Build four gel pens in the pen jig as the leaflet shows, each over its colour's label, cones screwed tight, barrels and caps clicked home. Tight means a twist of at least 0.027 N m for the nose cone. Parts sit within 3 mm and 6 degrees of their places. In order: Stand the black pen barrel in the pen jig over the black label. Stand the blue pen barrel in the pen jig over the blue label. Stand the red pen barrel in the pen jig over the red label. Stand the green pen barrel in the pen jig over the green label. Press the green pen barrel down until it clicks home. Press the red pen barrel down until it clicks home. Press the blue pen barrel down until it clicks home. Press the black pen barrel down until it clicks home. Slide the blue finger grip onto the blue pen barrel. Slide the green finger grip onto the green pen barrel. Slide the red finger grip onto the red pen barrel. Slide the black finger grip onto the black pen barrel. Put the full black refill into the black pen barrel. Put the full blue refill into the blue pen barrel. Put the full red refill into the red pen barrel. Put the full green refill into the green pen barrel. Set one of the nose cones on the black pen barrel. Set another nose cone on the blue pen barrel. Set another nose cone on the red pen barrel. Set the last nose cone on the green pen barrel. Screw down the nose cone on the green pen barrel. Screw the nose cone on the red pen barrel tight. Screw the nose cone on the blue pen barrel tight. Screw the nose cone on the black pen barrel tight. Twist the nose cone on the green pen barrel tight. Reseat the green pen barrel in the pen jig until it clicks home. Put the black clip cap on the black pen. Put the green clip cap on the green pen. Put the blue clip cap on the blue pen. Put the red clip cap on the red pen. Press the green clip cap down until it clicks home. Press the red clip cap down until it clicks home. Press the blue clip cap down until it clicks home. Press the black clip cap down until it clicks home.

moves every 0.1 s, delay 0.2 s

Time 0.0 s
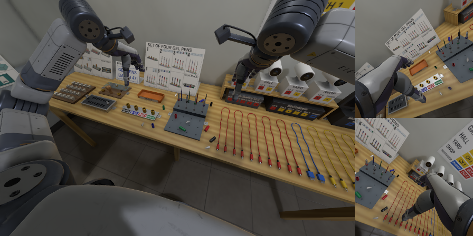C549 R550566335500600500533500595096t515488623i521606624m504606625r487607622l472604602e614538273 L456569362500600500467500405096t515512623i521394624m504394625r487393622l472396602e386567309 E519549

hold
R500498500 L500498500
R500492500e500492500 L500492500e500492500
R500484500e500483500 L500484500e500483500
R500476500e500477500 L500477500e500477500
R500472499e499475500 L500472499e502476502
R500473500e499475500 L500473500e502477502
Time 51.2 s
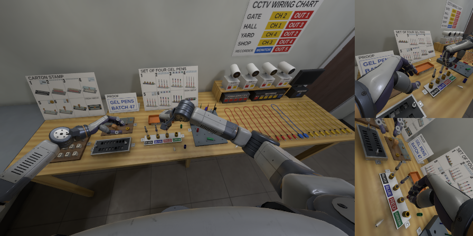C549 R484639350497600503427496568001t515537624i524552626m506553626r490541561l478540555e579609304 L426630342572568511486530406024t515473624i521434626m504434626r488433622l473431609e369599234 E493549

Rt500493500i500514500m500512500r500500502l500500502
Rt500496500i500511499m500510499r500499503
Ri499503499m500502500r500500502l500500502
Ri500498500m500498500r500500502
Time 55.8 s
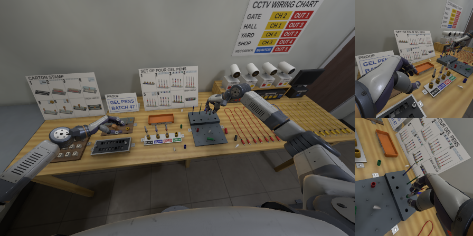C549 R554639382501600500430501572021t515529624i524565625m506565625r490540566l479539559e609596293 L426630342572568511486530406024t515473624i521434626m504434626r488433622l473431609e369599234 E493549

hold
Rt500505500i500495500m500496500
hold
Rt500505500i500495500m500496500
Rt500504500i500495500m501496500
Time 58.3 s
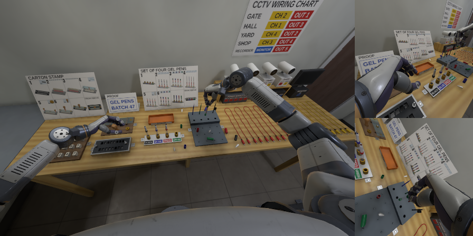C549 R543617376501600501430500571000t515539625i524552626m507555626r490541561l478540555e610589297 L426630342572568511486530406024t515473624i521434626m504434626r488433622l473431609e369599234 E493549

R453500474
R453500474
R453501474499499501500
R454504475499498501500
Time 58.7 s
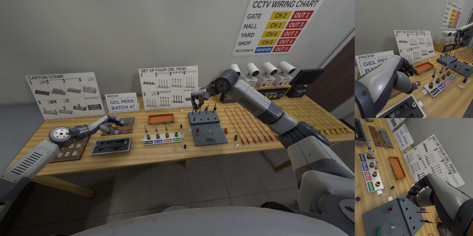C549 R521616364501600501428500570000t515539625i524552626m507555626r490541561l478540555e602593301 L426630342572568511486530406024t515473624i521434626m504434626r488433622l473431609e369599234 E493549

R456510476
R464522480500499500500
R473531485
R483530491
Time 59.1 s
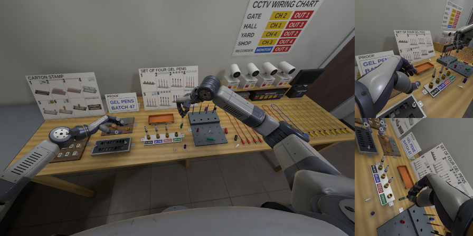C549 R504620354500600500427500568000t515539625i524552626m507555626r490541561l478540555e593598305 L426630342572568511486530406024t515473624i521434626m504434626r488433622l473431609e369599234 E493549

R490522495
R496511498
hold
hold
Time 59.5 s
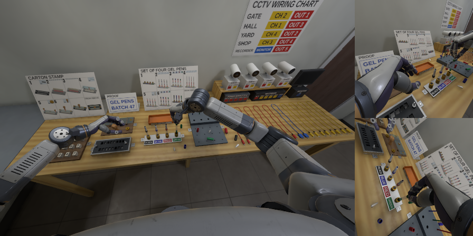C549 R499630352500600500427500568000t515539625i524552626m507555626r490541561l478540555e590603303 L426630342572568511486530406024t515473624i521434626m504434626r488433622l473431609e369599234 E493549

R500500500
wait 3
R500502500501500499500
R499504500502500498500
R499505500502500498500
R499505500
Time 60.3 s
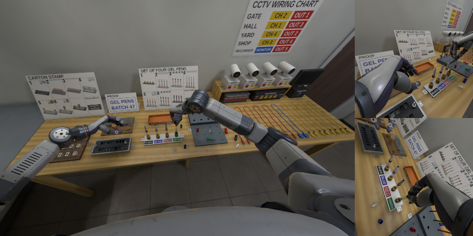C549 R499630352501600500427500568000t515539625i524552626m507555626r490541561l478540555e590603303 L426630342572568511486530406024t515473624i521434626m504434626r488433622l473431609e369599234 E493549

R500505500
R500504500
hold
R500501500
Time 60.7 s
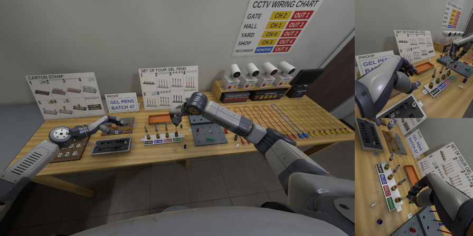C549 R498632352503600502427500568000t515539625i524552626m507555626r490541561l478540555e589604303 L426630342572568511486530406024t515473624i521434626m504434626r488433622l473431609e369599234 E493549

hold
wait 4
R500507500i500499500m499496498
R500514500
R500515500
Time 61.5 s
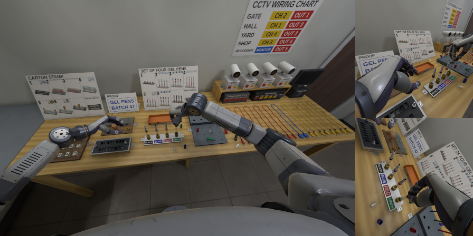C549 R499633352503600502427500568000t515539625i524552626m507555626r490541561l478540555e589604303 L426630342572568511486530406024t515473624i521434626m504434626r488433622l473431609e369599234 E493549

R500510500
R500505500
hold
hold
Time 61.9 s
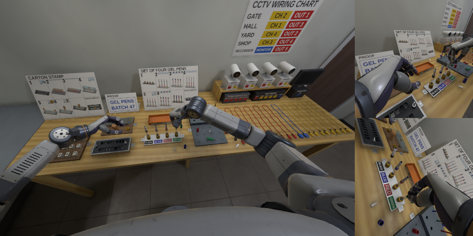C549 R498638352502600502427500568000t515539625i524552626m506554626r490541561l478540555e589606301 L426630342572568511486530406024t515473624i521434626m504434626r488433622l473431609e369599234 E493549

Rt500504498m500497498
Rt500501500i500499500m500499500
Rt500499500i500501500m500501500
Rt500497500i501506501m500503500
Rt500495500i500507501m500505500
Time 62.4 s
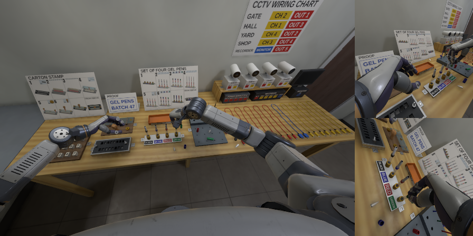C549 R499638352502600502427500568001t515538625i525552626m506555626r490541561l478540555e589606301 L426630342572568511486530406024t515473624i521434626m504434626r488433622l473431609e369599234 E493549

Rt500490499i500515498m500512499r500500502l500500502
Rt500493500i499509499m500509500
Ri500508498m500504500r500500502
Ri500503500m500499500r500500502l500500502
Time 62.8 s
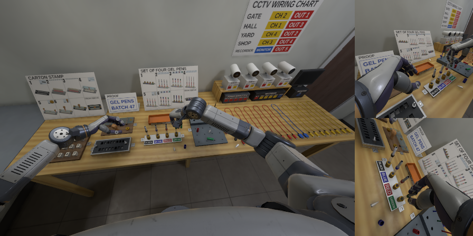C549 R499638352502600502427500568019t515530624i524561625m506566625r490541562l478540557e589606301 L426630342572568511486530406024t515473624i521434626m504434626r488433622l473431609e369599234 E493549

Rr500500502
Rr500500502
Rl501499501
Rr500499501
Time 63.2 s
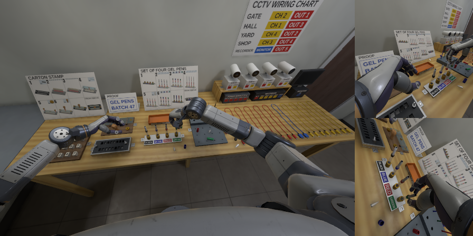C549 R499638352502600502427500568021t515529625i524564625m506565625r490541564l478540558e589606301 L426630342572568511486530406024t515473624i521434626m504434626r488433622l473431609e369599234 E493549

hold
hold
hold
hold
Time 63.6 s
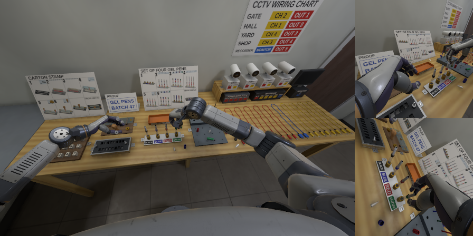C549 R499638352502600502427500568021t515529625i524564625m506565625r490540566l478539559e589606301 L426630342572568511486530406024t515473624i521434626m504434626r488433622l473431609e369599234 E493549

R500487500
R500474500e501487509
R500471500
R500479500
R499489500
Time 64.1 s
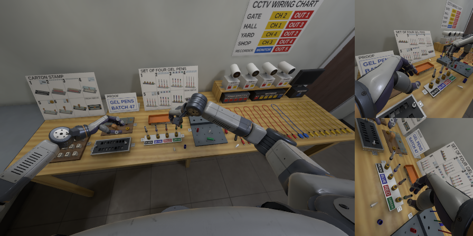C549 R499632352502600502427500568021t515529625i524564625m506565625r490540566l478539559e589604303 L426630342572568511486530406024t515473624i521434626m504434626r488433622l473431609e369599234 E493549

R499496500
hold
hold
Rt504502500i501504501m501500500
Rt528515496i502526501m501513504r500499505l500500501
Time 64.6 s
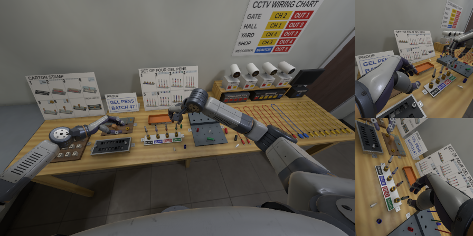C549 R498628352503600502427500568021t515529625i524564625m506565625r490540566l478539559e589601304 L426630342572568511486530406024t515473624i521434626m504434626r488433622l473431609e369599234 E493549

Rt546533484i503554491m501545503r499509535l500499514
Rt543548468i502564477m499572487r494551554l493521540
Rt518554458i500547474m498566476r493595530l482565536
Rt493544465m497540475r495586498l481576511
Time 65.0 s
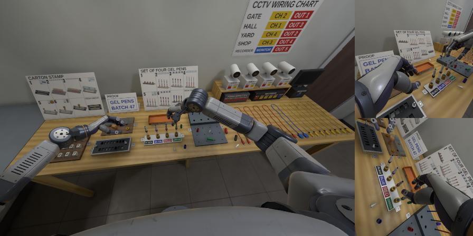C549 R498628352503600502427500568036t555551616i527607623m507597630r489542591l479538570e589601305 L426630342572568511486530406024t515473624i521434626m504434626r488433622l473431609e369599234 E493549

Rt488524481l488554488
Rt492507495i499498502m499503496l497519488
Rt498493506i494477518m499479515r500494504l499503497
Rt495479512i491445528m499432520r502454516l502484509
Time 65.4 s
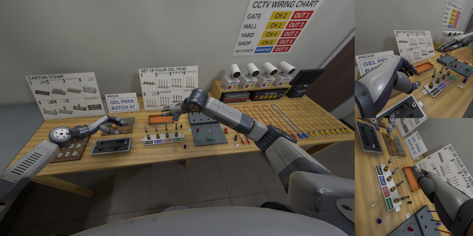C549 R498628352502600502427500568029t558602575i526640601m504651604r483638604l459617591e589601305 L426630342572568511486530406024t515473624i521434626m504434626r488433622l473431609e369599234 E493549

Rt485465511i493423519m501403488r505414495l511442508
Rt472457501i498434505m503424457r506419457l517427479
Rt472464496m500465455r504456452l513447462
Rt482479494i501487497m500493479r502490472l509483465
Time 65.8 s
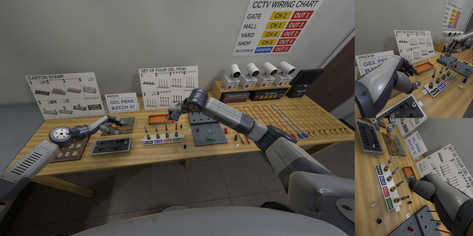C549 R498628352503600502427500568000t546575588i517571629m506561610r487564611l467573603e589601304 L426630342572568511486530406024t515473624i521434626m504434626r488433622l473431609e369599234 E493549

Rt491490496i500497499m501499492
Rt496498497i500497499m501499497r500500494l501500494
R501500500501499503500t499499498
R502499501503497509500t499500498
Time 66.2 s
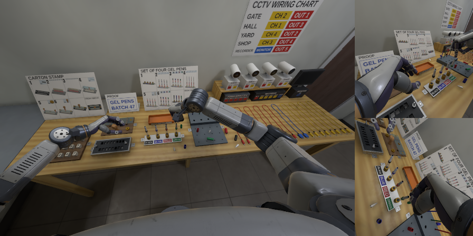C549 R498628352502600502427500568000t523545583i518549625m506544576r490540570l477539561e589601305 L426630342572568511486530406024t515473624i521434626m504434626r488433622l473431609e369599234 E493549

R504498501504496514500t499500498
R505499500505495516500
R504499500505496516500t499500499
R502500500504497513500
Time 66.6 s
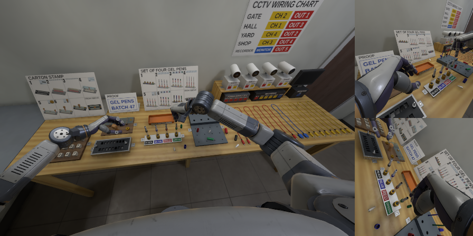C549 R499627352489599506425488565000t522544581i518547624m506543575r490540566l478538560e594603301 L426630342572568511486530406024t515473624i521434626m504434626r488433622l473431609e369599234 E493549

R501499500503498509500
hold
hold
hold
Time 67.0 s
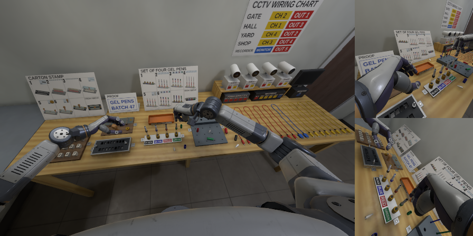C549 R499626352473596511426472561000t521544580i518547624m506543575r490540566l478538560e601606293 L426630342572568511486530406024t515473624i521434626m504434626r488433622l473431609e369599234 E493549

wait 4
R500508500
R500515500
R500516500
R500510501
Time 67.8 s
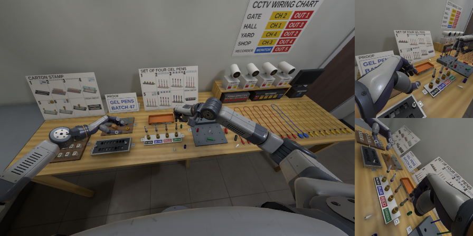C549 R499628352473596511426472561000t521544580i518547624m506543575r490540566l478538560e601606293 L426630342572568511486530406024t515473624i521434626m504434626r488433622l473431609e369599234 E493549

R500508500
R500506500
R500505500
R501507500
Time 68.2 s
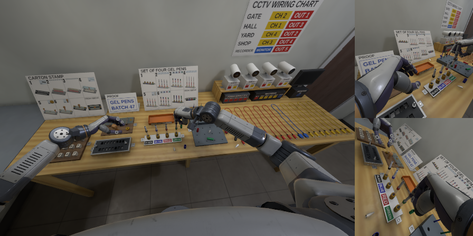C549 R499633352473596511426472561000t521544580i518547624m506543575r490540566l478538560e600608292 L426630342572568511486530406024t515473624i521434626m504434626r488433622l473431609e369599234 E493549

R501510500
R501511500i499501500
R501512500i499501500
Ri499502501
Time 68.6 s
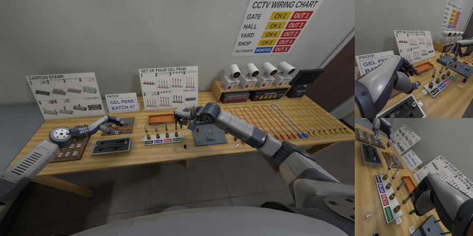C549 R499633353472595512426471561000t521544580i517547624m506543575r490540566l478538560e600608291 L426630342572568511486531406024t515473624i521434626m504434626r488433622l473431609e369599235 E493549

hold
hold
hold
R501495501i500501500
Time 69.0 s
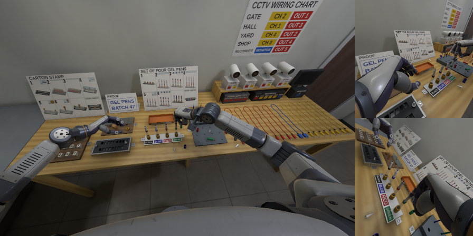C549 R499633353472595512426470560000t521544580i517548625m506543575r490540566l478538560e600608292 L426630342572568511486531406024t515473624i521434626m504434626r488433622l473431609e369599235 E493549

R498480500
R481477499
R465486496i500498499
R463496494i500497499
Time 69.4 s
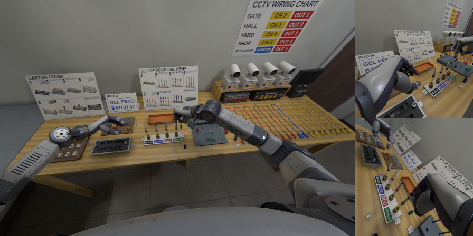C549 R497627352473596511426472561000t521544580i517549625m506543575r490540566l478538560e598607293 L426630341572568511486530406024t515473624i521434626m504434626r488433622l473431609e369599234 E493549

R471499497
R485500499
R495500499
hold
